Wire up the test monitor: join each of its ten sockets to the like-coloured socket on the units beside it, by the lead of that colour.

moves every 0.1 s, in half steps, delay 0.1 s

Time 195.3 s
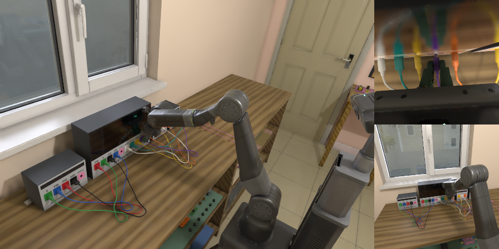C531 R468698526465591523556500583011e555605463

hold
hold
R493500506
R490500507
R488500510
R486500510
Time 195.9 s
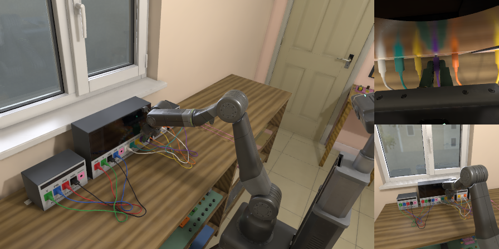C531 R468698527466591523556500583011e554605463

hold
hold
R498500501
R505500496
hold
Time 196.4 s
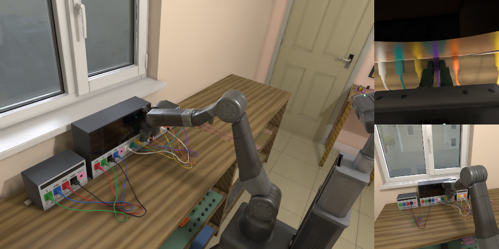C531 R467698527465591524556500583011e554606463

hold
hold
R502498499500500500500
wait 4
R502498499500500500511
hold
hold
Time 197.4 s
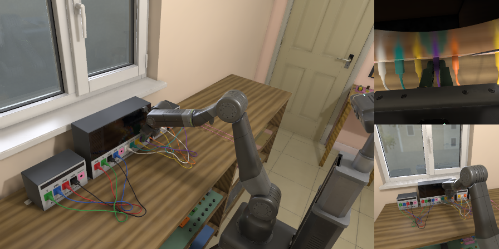C531 R467698527464590524556500583011e554605463

hold
hold
hold
R512486498
R530462497499500498500
R552452512499500498503
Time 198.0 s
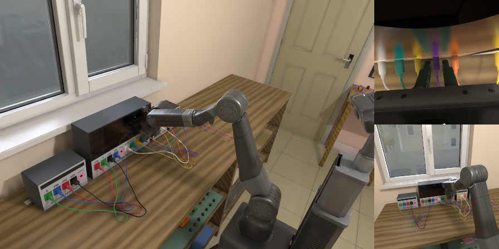C531 R467698527465590524556500583022e555605463

R568464540
R577482561
R580492572
R579498575
R579500577500502500500
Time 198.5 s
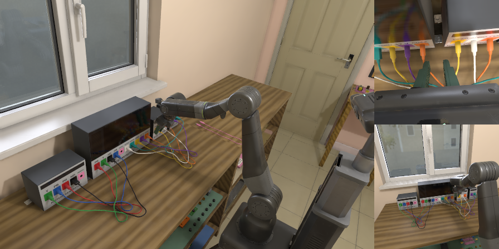C531 R483690537465591524556500583025e566600465

R579498577
R581498576
R581498574
R579500575
R579498575500502500500
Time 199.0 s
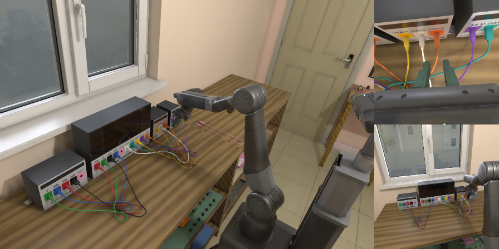C531 R506690560465591523556500583025e572600473

R579498575
R579500575
R579500575
R579504575
R579510575
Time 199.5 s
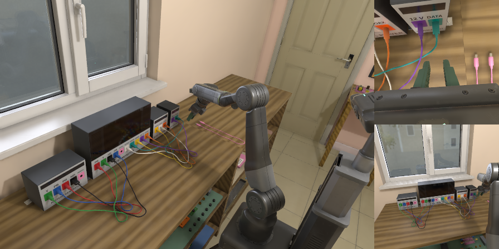C531 R526690579465591523557501582025e578604485

R572518568502502499500
R563520558
R546516541
R522506518
hold
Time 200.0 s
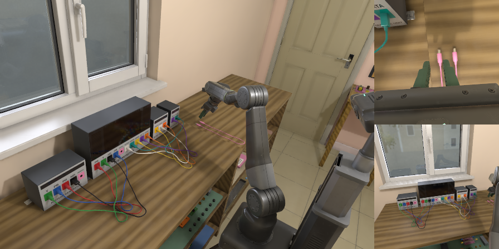C531 R545695598465591524557500582025e582610498

hold
hold
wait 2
R499498496
hold
hold
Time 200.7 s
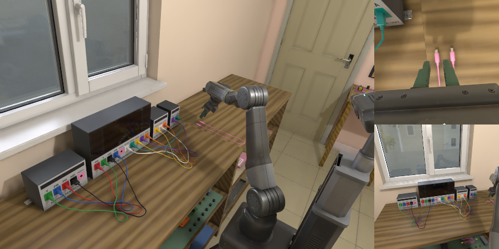C531 R546695598466591524557500582025e582610498

hold
R508514493
R514532490500498500500
R499554498
R482566510500498500500
R476562511500498500500
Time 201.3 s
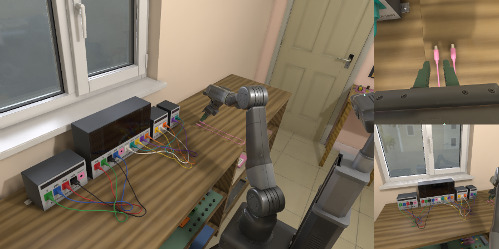C531 R547702598465591524557500582025e582611500

R482544510
R491522505
hold
hold
R501498498500500500476
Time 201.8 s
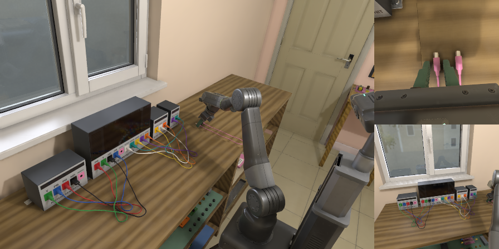C531 R543712601465591524556500583025e579616505

hold
hold
hold
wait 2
R510468491
R521438481
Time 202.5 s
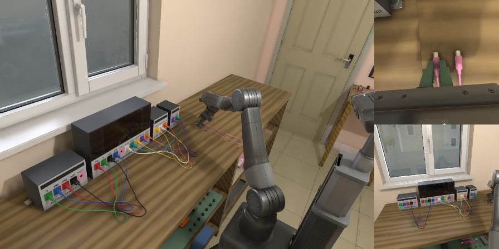C531 R543712601465591524556500583011e579616505

R531416472
R529414464
R511426447
R491446428
R474472412
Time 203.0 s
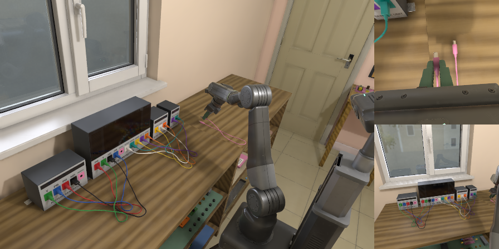C531 R549693592465591524556500583011e584606492

R463488405
R456496400
R456496400
R454496401
R452498404
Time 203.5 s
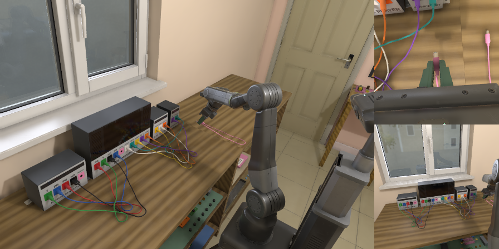C531 R539690567465591524556500583011e586597473

R449498405
R445498408
R440498411
R435498415
R432498418
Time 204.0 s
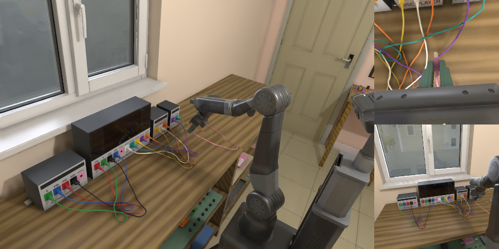C531 R526689544465591524556500583011e587593458

R427498422
R423500425
R420500428
R417500433
R415500438
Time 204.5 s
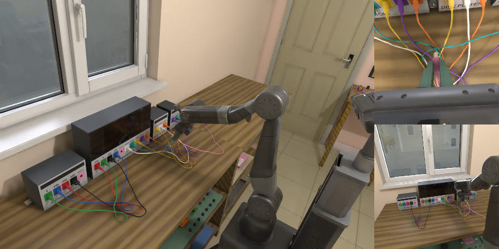C531 R504689521466591524556499583011e584592452

R411500441
R410500443
R411500445
R409500446
R409500446
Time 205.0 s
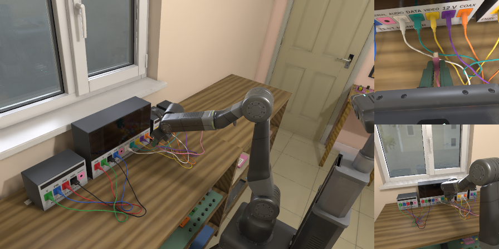C531 R479690505466591524556500583011e571595450

R411502447
R417512458
R425522472
R442534494
R461540510
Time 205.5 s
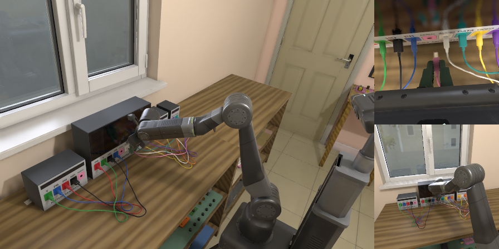C531 R455693493466591524556500583011e554602448

R483526511
R497506505
hold
hold
hold
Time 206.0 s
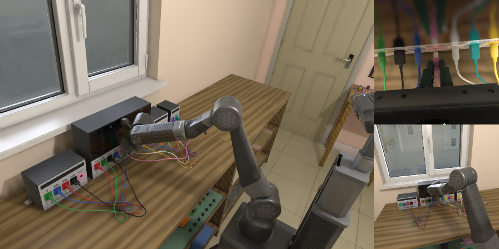C531 R450698494465591524556500583011e548606450

hold
R502500501
hold
R504498501
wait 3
R495498504
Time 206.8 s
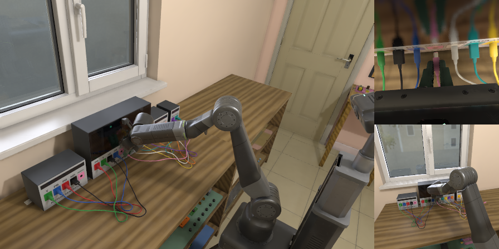C531 R450698495465591524556500583011e548606450

R490498507
R488500510
R490498509
R493496506
hold
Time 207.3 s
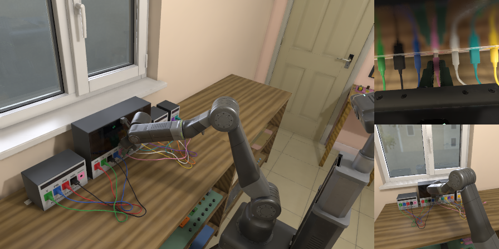C531 R448699496466591523556500583011e546608451

hold
hold
R492498507
R488498510
R488498510
hold
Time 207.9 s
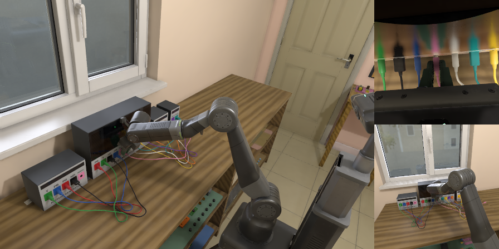C531 R447698497467591523556500583011e545608451

hold
R488498510
R486498510
hold
R492498507
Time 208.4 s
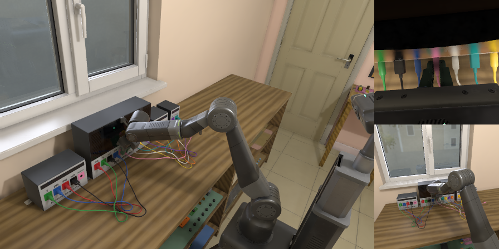C531 R446698497466591523556500583011e544609452

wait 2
R499498502
R504498499
hold
R504498499
hold
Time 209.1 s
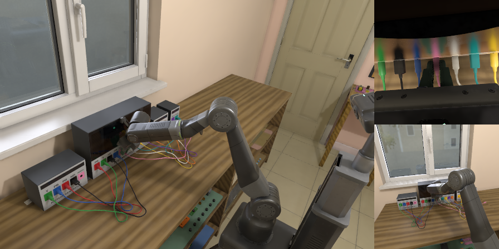C531 R446698497465591524556500583011e545608451

hold
hold
R504498499500500500511
hold
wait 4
R504494501
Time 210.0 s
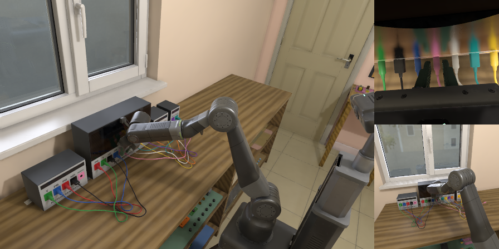C531 R447698497465591524556500583022e546608451

R521472500
R541452504500504500500
R564452527500514500503
R581466549500522500500
R589480561500528500500
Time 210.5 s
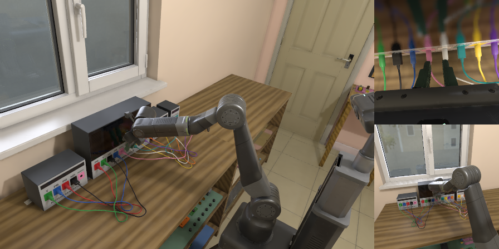C531 R455691499466591525560500580022e553603451

R589488567500532500500
R588492570500536500500
R589492567500538500500
R586490566500538500500
R584490565501538498500
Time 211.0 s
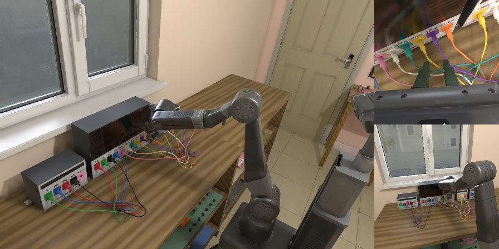C531 R476688516474591533579500561025e566598454

R582492563501538498500
R581492561500538500500
R583492563500538500500
R584490565502536499500
R585490567502536499500
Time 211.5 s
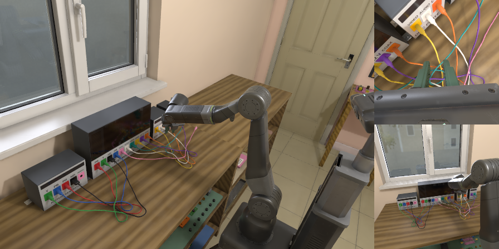C531 R498686533487591540596500530025e572596457

R589490567500536500500
R589492567500534500500
R586492566502532499500
R578492560501526498500
R565492551500520500500
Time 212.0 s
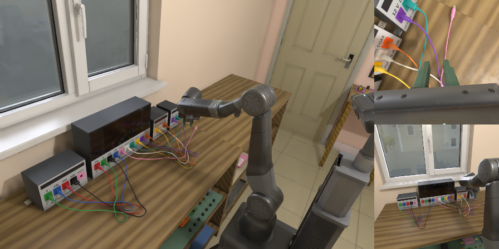C531 R522684552501591542600501497025e577596463

R540494528500510500500
R515496508
hold
hold
hold
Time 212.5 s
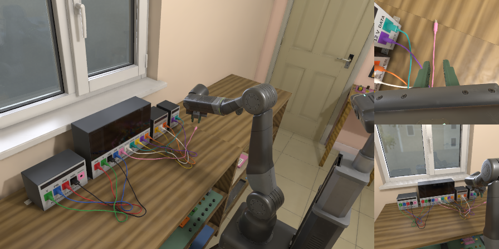C531 R533682561506591541599500485025e578596466

hold
R499500496
hold
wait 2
R504512528500506500500
R509528558500512500500
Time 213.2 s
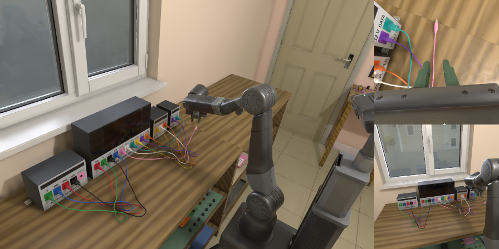C531 R533683560506591542599500485025e578596466

R514540581500516500500
R516542587500518500500
R514540581500518500500
R512532567502514499500
R508516539
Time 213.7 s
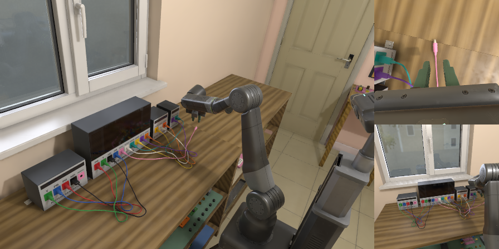C531 R536692579512591540596500473025e570605483

R503504511
hold
hold
R497514489
R495532483
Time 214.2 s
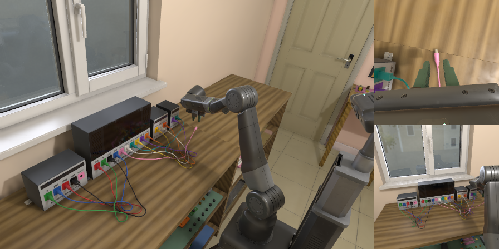C531 R537695586514591540595500468025e568608487

R501552498
R508566519
R509562524
R508544519
R505522509
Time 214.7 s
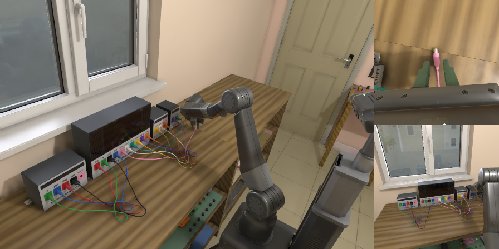C531 R537709588514591540595499468025e565612492

R502506501
hold
R501498498500502500476
hold
R499498498
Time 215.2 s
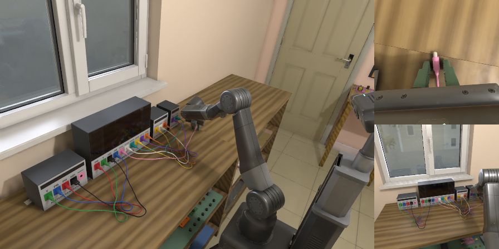C531 R538712589514591540595500468025e564614494

hold
hold
hold
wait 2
R501498498501500502510
R501498498501500502505
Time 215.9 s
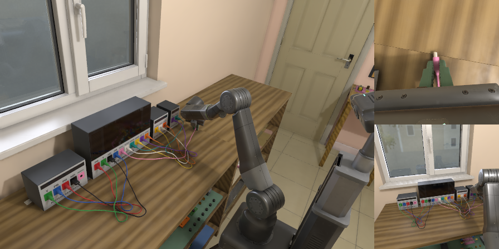C531 R538712589514591540595500468011e564614494

hold
hold
hold
hold
R499498496
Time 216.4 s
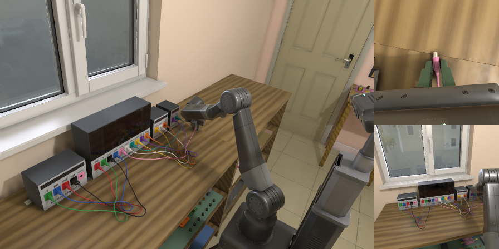C531 R538712589513591540595500468016e565613494

R497498490
R497498490500500500485
hold
hold
R501498498
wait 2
R501498498500500500516
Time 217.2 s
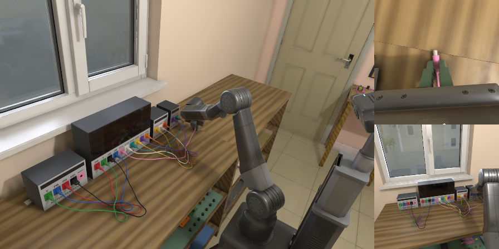C531 R538712588513591540595500468011e564613493

hold
hold
R499498498
hold
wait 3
R498476488
